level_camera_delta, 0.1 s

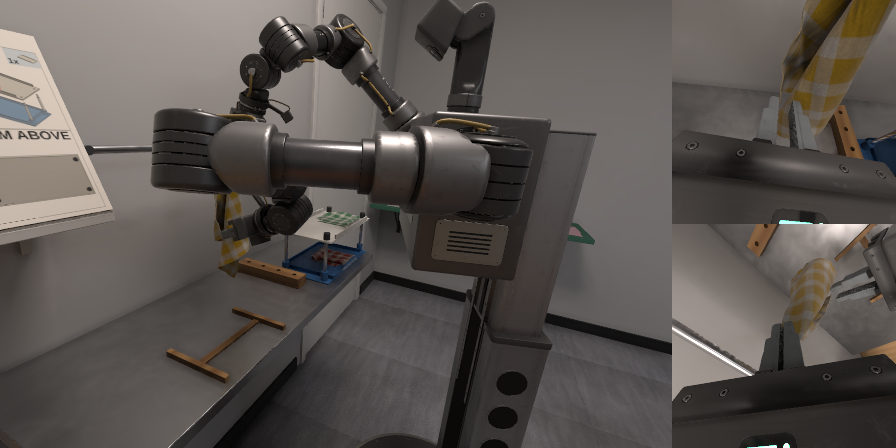R -235 85 845, -29 94 21, 43 32 -85, 2. L -240 262 770, -76 42 49, 55 0 84, 14. Base. Camera 487, 2 28 96, 100 -7 0

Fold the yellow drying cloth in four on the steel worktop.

R500500499500500500498 L490503503500500500500 B500500500
